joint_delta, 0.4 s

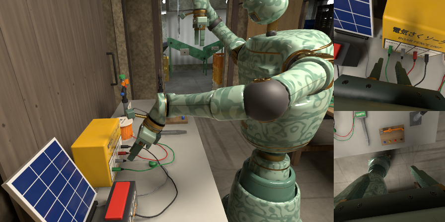R joints 165 59 -108 118 -96 140 -172, 309 -273 433, 0 0 -100, 0 -100 0, 110. L joints 98 41 -104 92 74 -64 79, 651 213 113, 58 -4 -81, -8 -100 0, 34. Torso joints 287. Base. Camera 571 813 499, -7 -93 -37, -100 9 -4

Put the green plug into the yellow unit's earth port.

R500499500499499500499500 L565576485662528422584500 B500500500
